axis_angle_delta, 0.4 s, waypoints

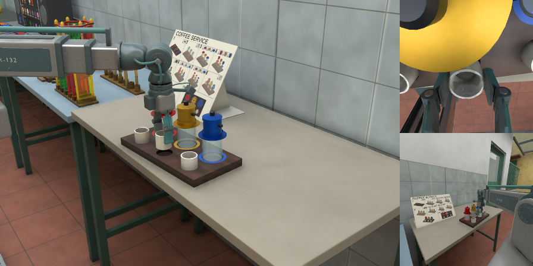R 509 -321 78, 0 1 -100, -5 -100 -1, 45. Base. Camera -68 -1295 585, 54 74 -41, 81 -59 -2

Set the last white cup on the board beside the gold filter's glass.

position: 0.1 0.0 -1.5; rotation: -0.99 -0.15 -0.02 0.5; gripper: 3.6
